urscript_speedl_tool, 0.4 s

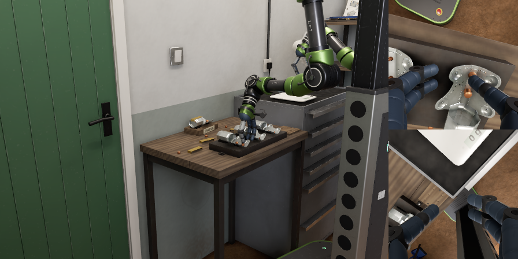R 561 273 1944, 0 100 0, 100 0 4, 39, tips 0 -29 145, 12 28 146, -12 28 146. L 219 500 1567, -1 100 -2, -59 -2 -81, 41, tips 0 30 144, 12 -29 147, -12 -29 146. Base. Camera 558, -1 28 96, 100 2 0

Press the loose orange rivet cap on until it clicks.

speedl(in_tool([0.000, 0.001, 0.000, 0.00, 0.00, 0.00]), a=5) # right
rq_move(176) # right
set_thumb([0.000, 0.000, 0.000]) # right
set_index([0.000, 0.000, 0.000]) # right
set_middle([0.000, 0.000, 0.000]) # right
speedl(in_tool([0.001, 0.001, 0.007, 0.00, 0.00, 0.00]), a=5) # left
rq_move(169) # left
set_thumb([0.000, 0.000, 0.000]) # left
set_index([0.000, 0.000, 0.000]) # left
set_middle([0.000, 0.000, 0.000]) # left
set_base([0.000, 0.000, 0.000])
